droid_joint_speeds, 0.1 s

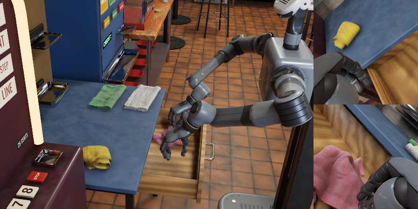R joints 33 69 -63 109 -155 30 -128, 495 -157 678, 16 7 -98, 89 42 18, 0, tips 15 41 122, 24 53 125, 6 53 125, -13 52 121. L joints 52 104 -81 140 41 -46 75, 462 294 832, -10 0 -99, -99 -2 10, 38, tips 17 -20 123, 26 -74 125, 6 -74 124, -15 -74 121. Torso joints 572. Base. Camera 403 1498 1705, 10 -87 -48, -99 -14 3

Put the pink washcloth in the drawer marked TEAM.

[-0.09, 0.00, 0.04, 0.05, -0.13, -0.05, 0.06, 0.69, 0.001, -0.051, 0.000, 0.007, 0.040, -0.008, 0.000, 0.038, -0.009, -0.001, 0.049, -0.001, 0.00, 0.00, 0.00, 0.00, 0.00, 0.00, 0.00, 0.61, 0.000, 0.000, 0.000, 0.000, 0.000, 0.000, 0.000, 0.000, 0.000, 0.000, 0.000, 0.000, 0.000, 0.000, 0.000, 0.00]
